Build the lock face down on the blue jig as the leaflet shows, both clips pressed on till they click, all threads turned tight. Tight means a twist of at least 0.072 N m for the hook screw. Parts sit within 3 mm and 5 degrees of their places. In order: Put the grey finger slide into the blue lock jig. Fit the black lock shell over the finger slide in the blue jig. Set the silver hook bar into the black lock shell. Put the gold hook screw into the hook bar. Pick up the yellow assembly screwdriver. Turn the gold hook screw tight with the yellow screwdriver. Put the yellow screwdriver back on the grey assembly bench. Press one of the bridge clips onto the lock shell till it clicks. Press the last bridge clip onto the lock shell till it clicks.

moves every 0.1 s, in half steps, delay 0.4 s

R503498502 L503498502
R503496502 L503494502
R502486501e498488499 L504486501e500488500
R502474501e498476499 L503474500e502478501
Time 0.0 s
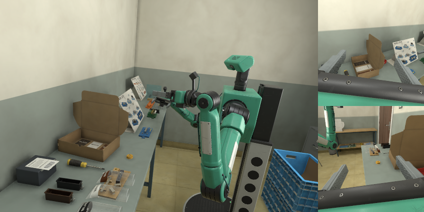C515 R508589596472507404405484526110e599639663 L506540461423508563564513576110e569625422

R504464501e500464497 L503464500e500468503
R504456501e498458499 L503456502e500458500
R502448501e494452501 L503446502e498450496
R502444501e493452502 L503444502e498446493
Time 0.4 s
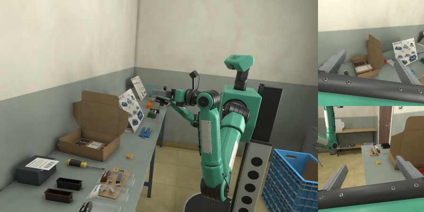C515 R508586596472507404405484526110e599636663 L506537461423508563564513576110e569623421

R503450502e497456500 L504450501e498452496
R503458502e498458499 L504456501e500458500
R503458502e500458500 L503454502e500458500
R504460501e500458500 L503458502e500460503
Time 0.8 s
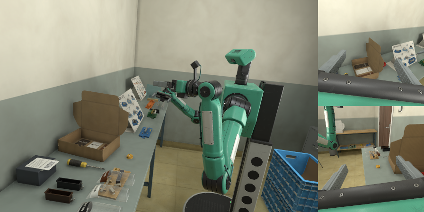C515 R508577596472507404405484526110e598629663 L506528461423508563564513576110e569615421

R504458501e498458499 L503458502e500460503
R502456501e498458499 L504456501e500458500
R502454501e497458498 L504454501e498456499
R504456501e498458499 L504454501e500458500
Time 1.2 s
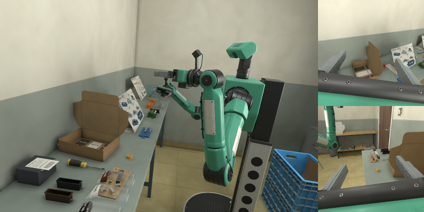C515 R508568596472508404405484526110e598619663 L506519461423508563564513576110e569605420

R504458501e500458500 L503456502e500458500
R503460502e498458499 L503458502e502460501
R503458502e498458499 L503458502e502460501
R502456501e498458499 L504456501e500458500
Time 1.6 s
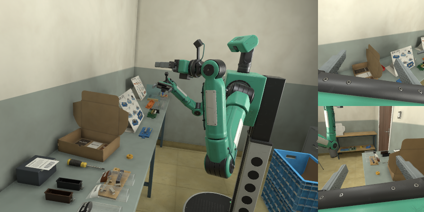C515 R508558596472508404405484526110e598610663 L506510460423508563564513576110e569596421

R502456501e498458499 L504456501e500458500
R503458502e498458499 L503456502e499460502
R504464501e502462497 L503464502e501466506
R504474501e504468495 L503474502e504476508
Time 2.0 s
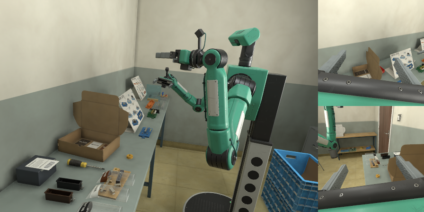C515 R508549596472508404405484526110e598599663 L506500461423508563564513576110e569585421

R503486502e501484498 L504486501
hold
R502498501
hold
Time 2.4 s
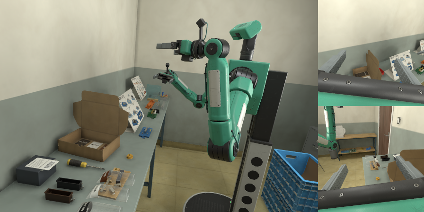C515 R508541596472508404405484526110e599591662 L506492461423508563564513576110e569578422

hold
hold
B502502505
B506505516
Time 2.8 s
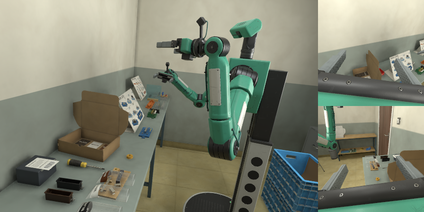C515 R508541596472508404405484526110e599591663 L506492460423508563564513576110e569577422

B511510531
B516515545
B520520556
B523523564
B525525571
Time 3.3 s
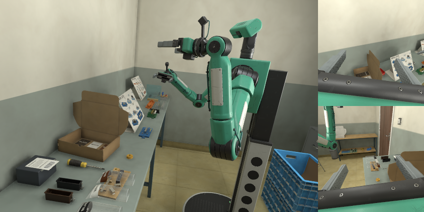C515 R506541593474507404404484524110e595591661 L507491458422508562562513577110e571577419

B526526575
B525526573
B523524569
B521521561
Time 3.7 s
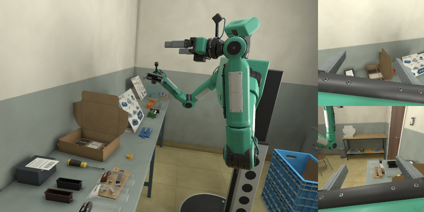C515 R490541565490507401402484509110e568591647 L512492432413508549549513586110e582577404

B518517551
B514513539
L501496508 B508508524
hold
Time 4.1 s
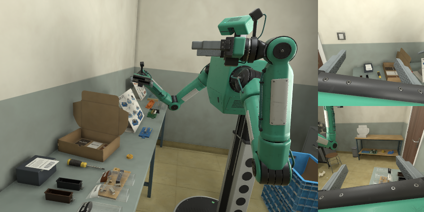C515 R476541519514508401402484485110e529591614 L529492394404508527527512595110e605577384

hold
hold
hold
hold
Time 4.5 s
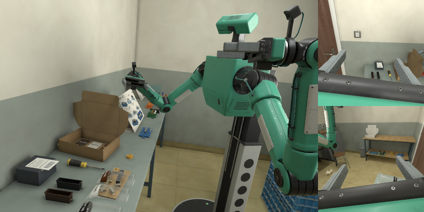C515 R473541500523508403404484476110e519591603 L538492381402508517518513598110e613577379

hold
hold
hold
hold
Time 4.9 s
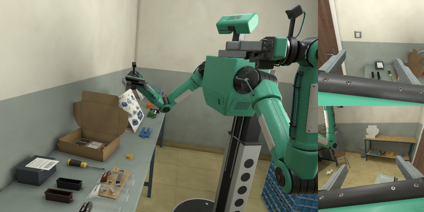C515 R474541501524507403404484476110e519591603 L539492382402508517518513598110e613577379

hold
R516512499502502501460
R534528495504502501460
R552544491506504499460
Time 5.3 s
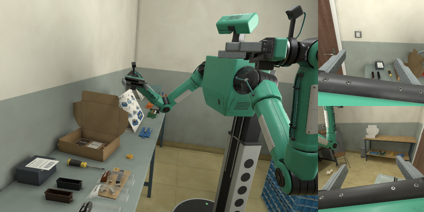C515 R473541500523508403404484476110e519591603 L539492381402508517518513598110e613577379

R561558489508506499467
R563574483513506500500
R559588475516508499500
R541596466518510499500e542528501
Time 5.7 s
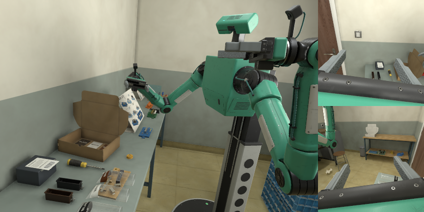C515 R476544500523509403404484476089e521592604 L538492381402508517518513598110e613577379

R526600459518510499500
R511604453520512497500
R499604452521512498500
R493602452521512498500
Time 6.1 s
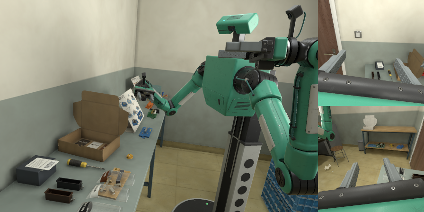C515 R489560495517518403403487480056e532599609 L539492381402508517518513598110e613577379

R491602453522512497500
R485600451521512496500e503512452
R476596449521514496500e499510444
R464590448520512497500e489504439
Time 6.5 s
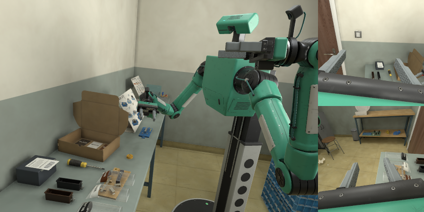C515 R491582485510531405401491487056e537603605 L539492381402508517518513598110e613577379

R450584450518512496500e479496434
R437576450516510495500e471488428
R431568453515510496500
R436560459512508497500
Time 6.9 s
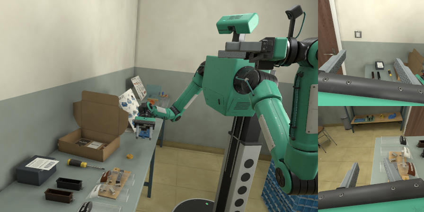C515 R487604473503545411400496495056e538605596 L539492381402508517518513598110e613577379

R447554467510506497500
R463546479506504499500
R480536490
R491520498
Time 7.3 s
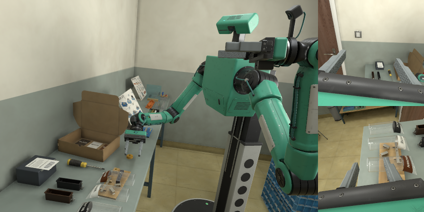C515 R473624461498557418400499502056e530602578 L538492381402508517518513598110e613577379

hold
R500498503
hold
hold
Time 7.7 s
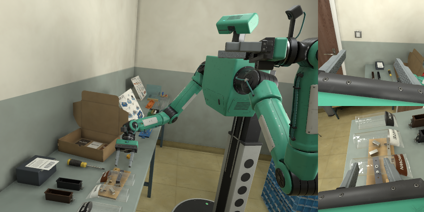C515 R466633456497560420400500504056e528600572 L538492381402508517518513598110e613577379

hold
hold
R502496504
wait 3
R494512495502502501474
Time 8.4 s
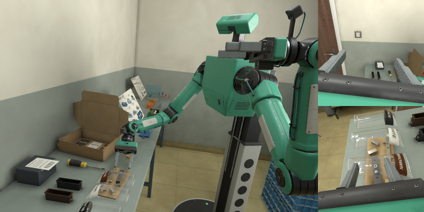C515 R465634456496560420400500505056e528600572 L539492381402508517518513598110e613577379

R486528489504502505500
R492532491
R500528497
R502526504
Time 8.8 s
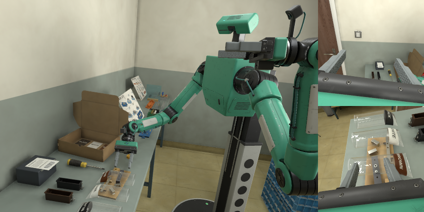C515 R465634456496560420400500505042e528600571 L539492381402508517518513598110e613577379

R502524504
R502516504
R502506501
hold
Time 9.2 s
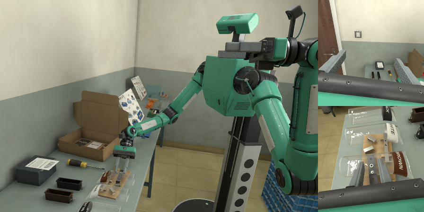C515 R463641454494561421400498505030e528600568 L539492381402508517518513598110e613577379

hold
hold
R500498503500500500470
hold
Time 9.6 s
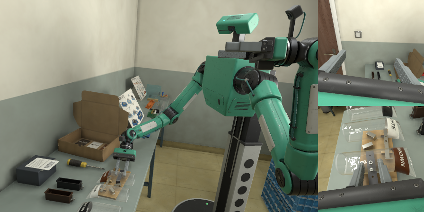C515 R463644455494561421400498505030e529600568 L539492381402508517518513598110e613577379

hold
hold
hold
hold
R508480509
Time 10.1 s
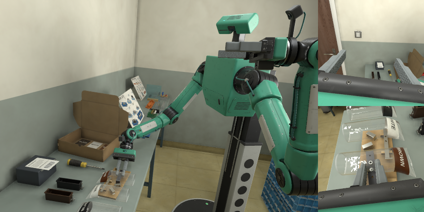C515 R463644455494561421400498505018e528600567 L539492381402508517518513598110e613577379

R517460518
R529452535e515514544
R543452550e525522556
R556454562
R564454571498500499500
R568456576
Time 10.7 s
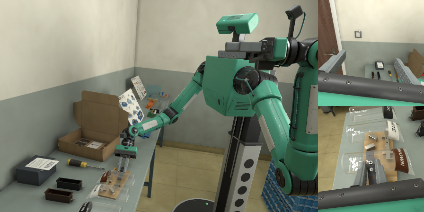C515 R466639457494561421400498506018e529600571 L538492381402508517518513598110e613577379

R567460581498500499500
R559464587
R553470595500502500500
R544478601e543494593
